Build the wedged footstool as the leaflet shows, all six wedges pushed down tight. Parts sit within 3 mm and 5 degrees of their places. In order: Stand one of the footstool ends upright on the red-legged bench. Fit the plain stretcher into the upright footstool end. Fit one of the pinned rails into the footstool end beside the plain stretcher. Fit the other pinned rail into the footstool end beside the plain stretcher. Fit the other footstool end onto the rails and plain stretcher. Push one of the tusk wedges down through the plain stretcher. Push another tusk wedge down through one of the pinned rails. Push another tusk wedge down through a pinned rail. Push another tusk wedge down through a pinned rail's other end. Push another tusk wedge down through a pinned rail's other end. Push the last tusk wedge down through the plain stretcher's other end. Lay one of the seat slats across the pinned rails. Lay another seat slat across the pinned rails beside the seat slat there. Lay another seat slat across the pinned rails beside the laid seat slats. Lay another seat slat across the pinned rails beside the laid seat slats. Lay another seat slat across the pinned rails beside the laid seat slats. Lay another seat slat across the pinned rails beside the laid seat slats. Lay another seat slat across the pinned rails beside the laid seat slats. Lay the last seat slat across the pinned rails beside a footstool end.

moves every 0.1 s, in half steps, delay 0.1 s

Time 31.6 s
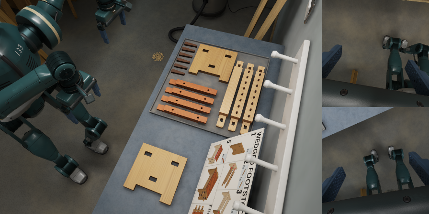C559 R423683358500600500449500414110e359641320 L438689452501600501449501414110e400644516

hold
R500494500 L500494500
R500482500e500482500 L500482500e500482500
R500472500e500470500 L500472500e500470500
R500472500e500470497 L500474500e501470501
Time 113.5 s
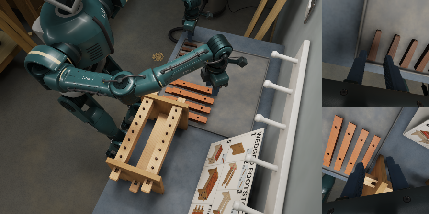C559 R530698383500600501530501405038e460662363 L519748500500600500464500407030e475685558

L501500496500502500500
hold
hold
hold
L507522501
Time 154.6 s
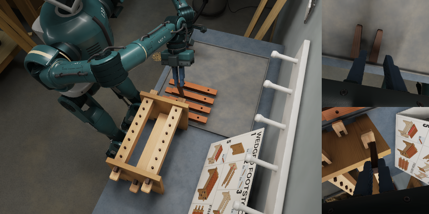C559 R501700390504585447591474466011e452639362 L512751483500600500463500407030e483687551

L500500500
R499504496 L506510497
R494512486 L513526493
R490518476 L517538491
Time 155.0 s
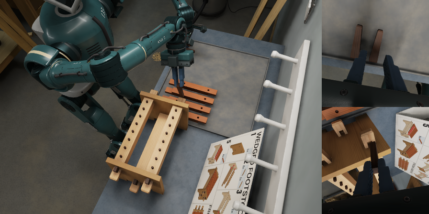C559 R500701389505585447591474467011e451639361 L512752483500600500463500407030e484688550

R487520473500502500500 L515538493
R489520480 L508532494500498500500
R494518492 L503530497
R499512499 L500524500
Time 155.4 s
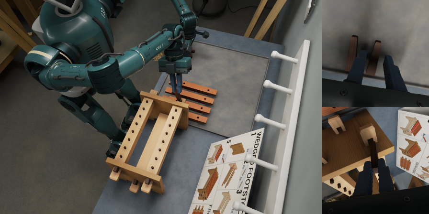C559 R498705384504585447590474466011e450641357 L515759481500600500463500407030e485692547

R496506501501500501500
R499504501503500508500 L500502500
R506502497507500518500
R513504496509502525500
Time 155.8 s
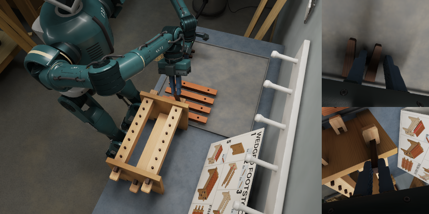C559 R498706384501585448591478466011e451642357 L515762481500600500464500407030e485692547

R513504496512502528500
R510506496510502524500e514516514
R507508496507500515500e509504514
R506508497503500508500e506500511
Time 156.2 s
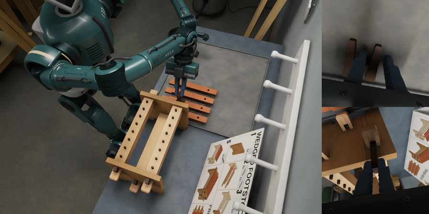C559 R501707383486588454593495463011e454645359 L515762482500600500464500407030e485692547

hold
hold
hold
hold
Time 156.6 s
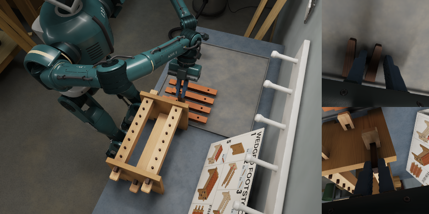C559 R501708383483588455593499463011e454645361 L515762482500600500464500407030e485692547

R499520499
R499538499
R500542497
R500530497
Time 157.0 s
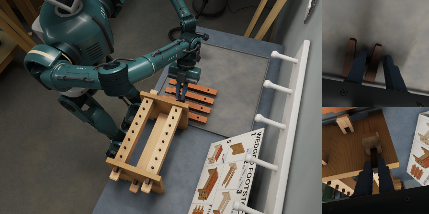C559 R501714383483588455593499463011e455648360 L515762482500600500464500407030e485692547

R499524499
R499520499
hold
hold
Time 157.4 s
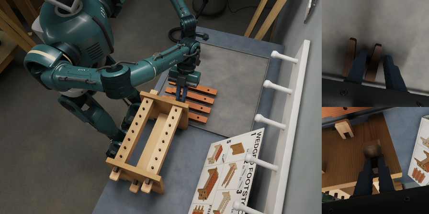C559 R501717383483588455593499463011e456650360 L515762482500600500464500407030e485692547

hold
R499506499
R500508497
hold
hold
R500500500500500500500
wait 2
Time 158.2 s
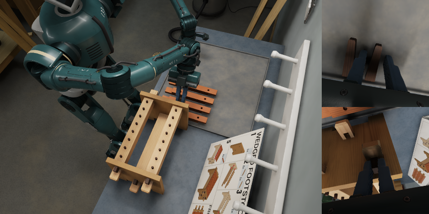C559 R501717383483588456593499463011e456651360 L515762482500600500464500407030e485692547

hold
R501500499500500500515 L500500500499500501470
hold
R500500500
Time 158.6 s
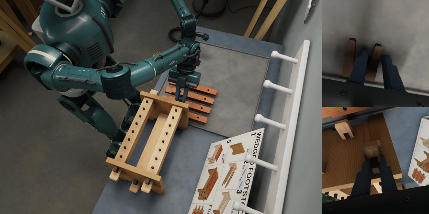C559 R501717382483588456593499463025e456651359 L515762482500600500464500407016e485692547

hold
hold
hold
R501492504 L500486500
R504472518499498499500 L500456497
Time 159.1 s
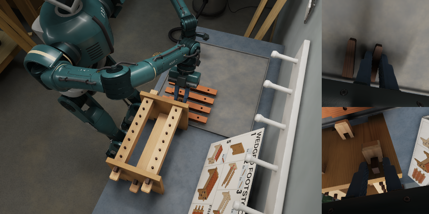C559 R501717383483588456593499463026e456650360 L515761482500600500464500407013e485692548

R506450537501492493500 L506428486501494501500
R506436554504482482500 L512418465500484508500
R503436559507472473500 L519418440499474516500
R502446555508466466500e470450488 L523424425499466518500
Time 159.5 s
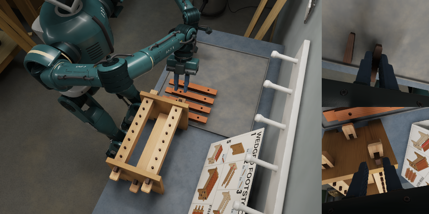C559 R502707391495590456596491472026e455646362 L517747476496600499471498404013e487690545

R500458545510462462500e466456475 L525428415499462518500
R502470535511462460500e464468462 L526430413496460518500
R503474531511462460512 L527428412496460518500
R502476530511460460500 L525428412496458521500
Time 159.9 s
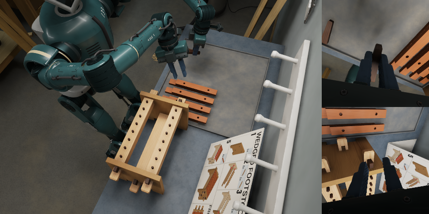C559 R503698401535588467593462499029e447636355 L523730456482598493503493400013e500688525

R502476530511460460500 L518426414496456521500
R500474528511460460500 L509424416496454521500
R497472531511460460500 L499422421496452524500
R496472533510460459500 L491424427496452524500e512470450
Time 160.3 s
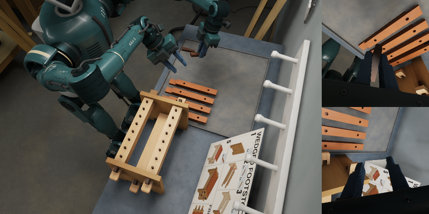C559 R503692407566574489574436521038e440636345 L526714439470594482537494407013e506683509

R499474533510460459500 L484428434496452524500
R503476534511460460500 L480432441496454521500
R513482532510464465500 L483446455496462518500
R530498529507474473500 L490472476
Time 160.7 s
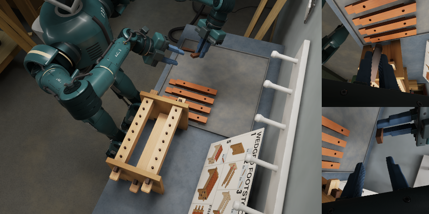C559 R503688414583555512549419532038e436640338 L523701427464588469563499423013e507679503

R545512525505484483500e521532504 L499494493499494504500
R553522521e528524514
R545522514500498497500
R526514505
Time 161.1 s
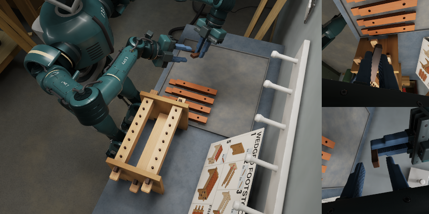C559 R512690419586546522537413534038e439646338 L523699425463587467568500426013e507678502

hold
hold
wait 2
R504502501499504501500
R509504503500506503462
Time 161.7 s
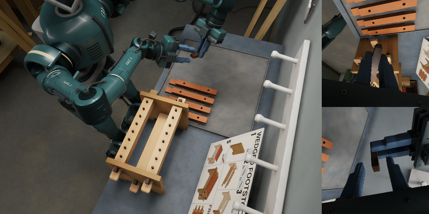C559 R514691419586545522537413534038e442648339 L523699425463587467567500426013e507679502

hold
R503502500500502500500
hold
R500500500
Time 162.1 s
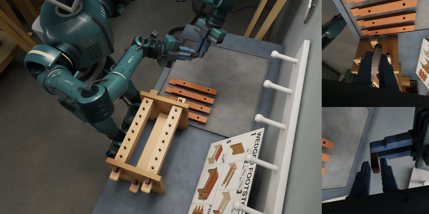C559 R515692419587546519539414533012e443648341 L523699425463587467567500426013e507679502

hold
hold
hold
L500500500500500500517
hold
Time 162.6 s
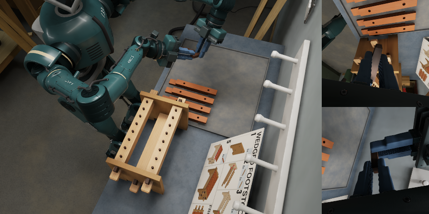C559 R515692419587546519539414533011e443648341 L523699425463587467567500426013e507679502

hold
hold
hold
hold
R489492492 L510504515501502499500
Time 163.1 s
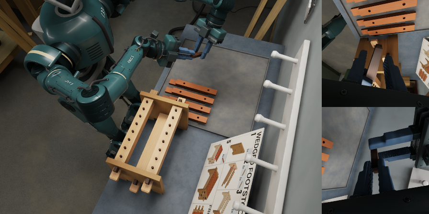C559 R515692419587546519538414533011e443648341 L523699425463587467567500426030e507679502

R470478473500502503500 L527508544501506496500
R454474464497512509500 L529522573500518492500
R450484465495528520500 L509538593501532484500e489498571
R453498474492538528500 L492552602503540480500e481500588
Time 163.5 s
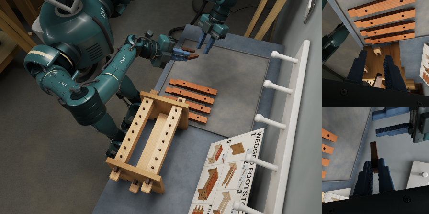C559 R507688413585552511547417530011e437642338 L526703438465589472557497418030e506679511

R456508479492544534500 L488554606504542479500e475506588
R459512482490546535500e520452559 L487556605504544479500
R459512482490546535500 L487554605504544479500
R457510483490546535500 L487554605504542479500
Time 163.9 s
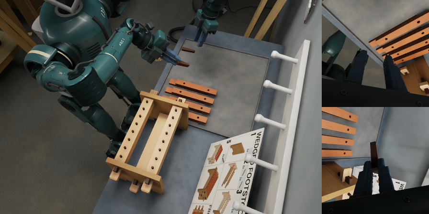C559 R498690409569570482573433516011e440633349 L523715461473595484528492404030e499681530

R456510485490546535500 L488556603504542479500
R455510486490546535500 L488558598505544480500
R449514486489546534500 L487568591504544479500
R442522482490546533500 L484580579504544479500
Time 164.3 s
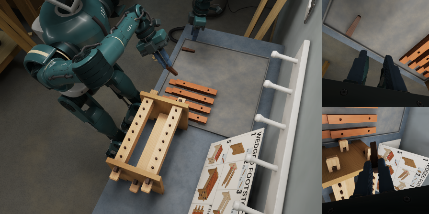C559 R488692405539582459589454492011e445630359 L520728481485599494496493400030e488683546

R433534477490544533500e513502524 L482592564504544479500
R433542474493538530500e500490520 L483592543504540482500
R438544475495528523500e499492510 L485586524503532483500
R455534481497518514500e501500501 L487562513501520490500
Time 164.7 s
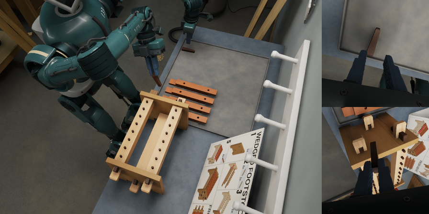C559 R476699401511585448591470471011e446630362 L516744491496600499469498405030e481684554

R477518489499508507500e503504497 L493530504501510496500
R494504497
hold
hold
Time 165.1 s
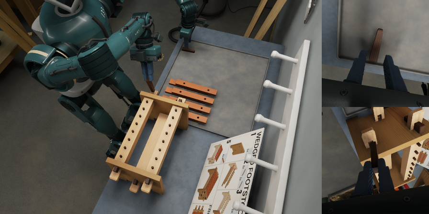C559 R472702399504584447591474466011e447630362 L515750492500600501462500407030e478685555

R494510486 L510516493499498499500
R491518475 L518534490
R493522479 L518540490
R497516492500502500500 L513536493
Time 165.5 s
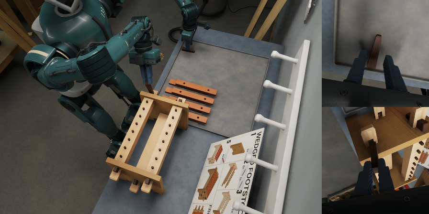C559 R471705396504584447591474466011e446631359 L518756491500600500463500407030e480687553

R497510500 L506532497
R496504501501500504500 L503528500
R501502499506500514500 L501516499
R510502496509502523500 L500506500
